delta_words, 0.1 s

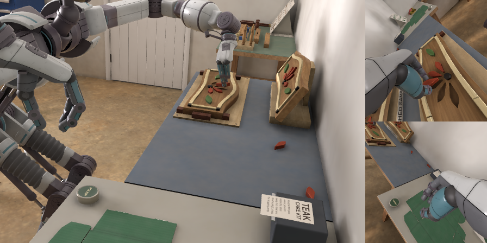R -238 336 666, 0 100 1, 97 0 23, 23, tips 21 36 154, 34 79 155, 9 80 155. L 212 536 1512, 16 99 -5, 17 2 98, 7, tips 22 -39 154, 24 -77 155, 9 -55 84. Camera 609, 3 44 90, 100 -6 0

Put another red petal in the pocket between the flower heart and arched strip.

R right 0t500500500m500500500 L right 0 tipaway 0 close 7t500495499i500503499m500500500
